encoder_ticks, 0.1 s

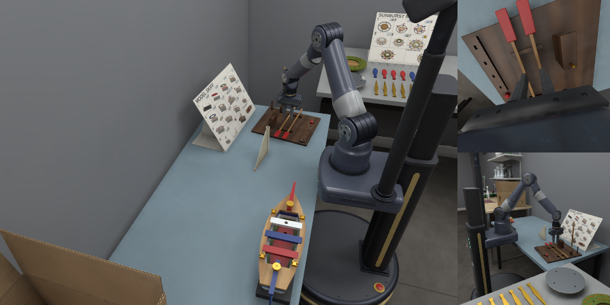R joints 51 47 87 0 46 51, 353 -362 821, 0 1 -100, 98 -21 0, 26. Torso joints 478. Base. Camera 234 1110 1788, 23 -74 -64, -97 -26 -4
2628,2588,3038,2048,2570,2628,26,478,0,0,2048

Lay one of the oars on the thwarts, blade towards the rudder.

2645,2628,2974,2045,2590,2616,26,478,0,0,2048
